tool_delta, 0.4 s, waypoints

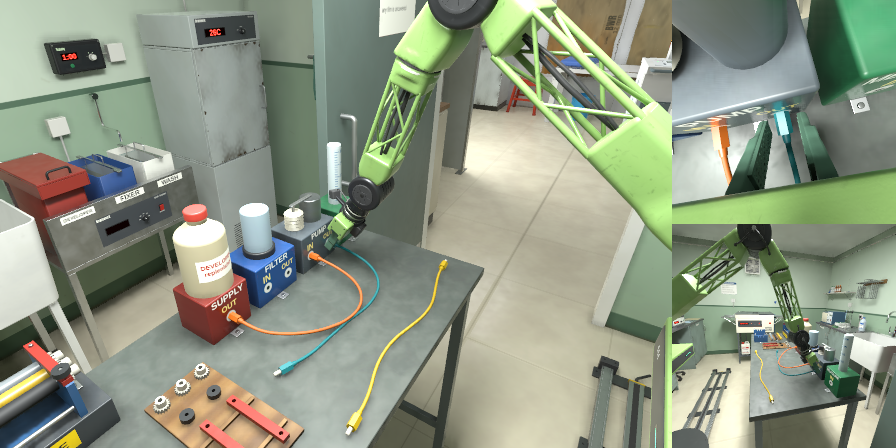R -21 618 991, -41 85 32, 57 -4 82, 34. Base. Camera 662, -1 49 87, 100 2 0

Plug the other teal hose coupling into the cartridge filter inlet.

R495476447508501487509 B500500500
